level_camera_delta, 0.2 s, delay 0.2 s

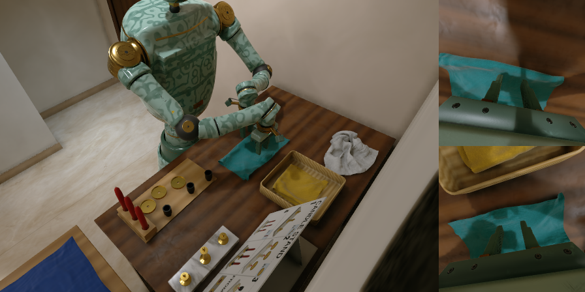R 157 829 781, 0 100 3, -71 2 -71, 36. L 100 829 883, 4 100 -3, 69 -1 72, 38. Base. Camera 897, -2 72 69, 100 2 0

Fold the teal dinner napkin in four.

R509532516499496499500 L488533488500496500500
